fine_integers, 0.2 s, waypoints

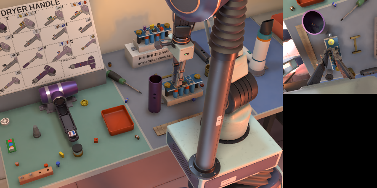R 382 -23 115, 0 1 -100, 100 1 0, 15. Base. Camera -633 562 1125, 67 -29 -68, -39 -92 0
38241,-2309,11458,-22056,-22199,-118,1541,0,0,0

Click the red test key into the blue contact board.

38095,-1377,15758,-21064,-23137,-110,1544,37,23,2
